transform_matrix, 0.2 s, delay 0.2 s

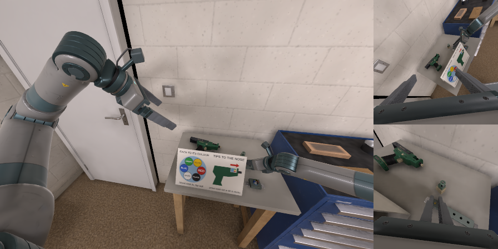R 715 -168 45, 58 33 -75, 50 -87 0, 15. L 502 224 419, 60 -32 -73, -67 -70 -24, 128. Base. Camera 141 27 635, 80 25 -55, 30 -96 0
right matrix: 0.650 0.495 0.577 0.715 0.370 -0.869 0.329 -0.168 0.664 0.000 -0.748 0.045; gripper: 0.015
left matrix: 0.434 -0.672 0.600 0.502 -0.639 -0.699 -0.321 0.224 0.635 -0.244 -0.733 0.419; gripper: 0.128
base: 0.000 0.000 0.000

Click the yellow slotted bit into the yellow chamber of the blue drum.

right matrix: 0.648 0.494 0.580 0.716 0.368 -0.870 0.329 -0.167 0.667 0.000 -0.745 0.040
left matrix: 0.433 -0.672 0.601 0.501 -0.639 -0.699 -0.321 0.224 0.636 -0.246 -0.732 0.419
